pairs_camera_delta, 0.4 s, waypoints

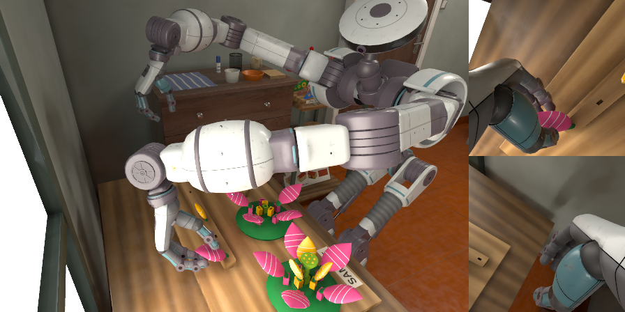R -244 -153 1028, 29 74 61, -85 49 -18, 40, tips 21 28 153, 33 88 154, 9 88 154. L -67 228 717, 80 55 23, 59 -79 -15, 26, tips 21 -34 153, 34 -80 155, 9 -80 155. Base. Camera 633, 2 -86 -50

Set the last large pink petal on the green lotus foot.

R: position x=+1 y=-1 z=+0 grip=+1 thumb thumb_x=+0 thumb_y=-1 thumb_z=+0 index index_x=+0 index_y=+0 index_z=+0 middle middle_x=+0 middle_y=+0 middle_z=+0 | L: position x=+7 y=+2 z=+5 rotation rx=+0.9 ry=+1.3 rz=-2.2 grip=-16 thumb thumb_x=+0 thumb_y=-7 thumb_z=+0 index index_x=+0 index_y=+10 index_z=+0 middle middle_x=+0 middle_y=+10 middle_z=+0 | base forward=+0 left=+0 turn_left=+0.0
